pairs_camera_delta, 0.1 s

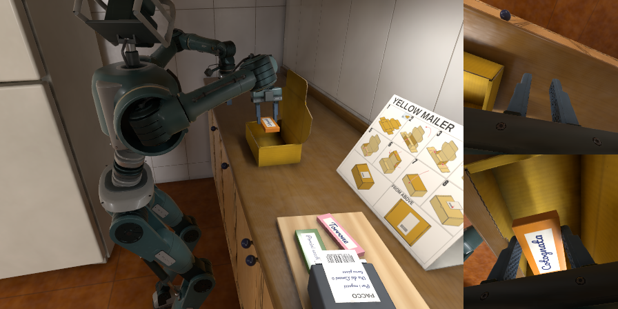R 136 -134 1120, 7 95 31, 99 -11 13, 54. L -15 -229 1234, 3 88 48, -30 -45 84, 26. Base. Camera 552, -2 -87 -49

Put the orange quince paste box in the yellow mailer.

R: position x=+1 y=+13 z=+8 rotation rx=-0.1 ry=+0.0 rz=+0.0 grip=-2 | L: position x=+0 y=+0 z=+0 | base forward=+0 left=+0 turn_left=+0.0
